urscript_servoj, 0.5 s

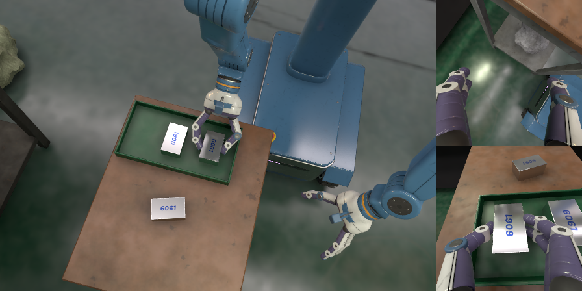R joints 89 13 117 -10 76 84, 457 -272 33, 75 0 -66, 0 -100 0, 44, tips 0 -30 145, 12 30 146, -12 30 147. L joints 97 -15 76 81 -20 -32, 583 25 25, 18 -38 -91, -86 -51 4, 126, tips 0 75 145, 12 -74 147, -12 -74 147. Torso joints 621. Camera 805 -241 864, -39 -2 -92, -24 97 8
servoj([1.5607, 0.2293, 2.0402, -0.1795, 1.3341, 1.4708]) # right
rq_move(167) # right
set_thumb([0.000, -0.030, 0.145]) # right
set_index([0.012, 0.030, 0.146]) # right
set_middle([-0.012, 0.030, 0.147]) # right
servoj([1.6966, -0.2591, 1.3200, 1.4161, -0.3576, -0.5508]) # left
rq_move(0) # left
set_thumb([0.000, 0.075, 0.145]) # left
set_index([0.012, -0.074, 0.147]) # left
set_middle([-0.012, -0.074, 0.147]) # left
set_torso([0.621])

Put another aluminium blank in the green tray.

servoj([1.5420, 0.2255, 2.0187, -0.1775, 1.3298, 1.4781]) # right
rq_move(194) # right
set_thumb([0.000, -0.029, 0.145]) # right
set_index([0.012, 0.030, 0.147]) # right
servoj([1.6952, -0.2591, 1.3168, 1.4119, -0.3578, -0.5462]) # left
